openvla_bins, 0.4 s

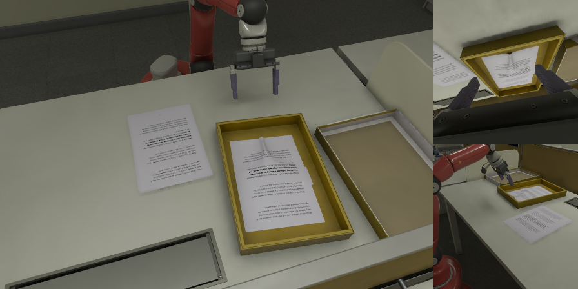R 114 -153 907, 8 92 38, 99 -13 10, 110. Camera 762, 0 -62 -79

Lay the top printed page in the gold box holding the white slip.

127 122 127 128 128 128 255
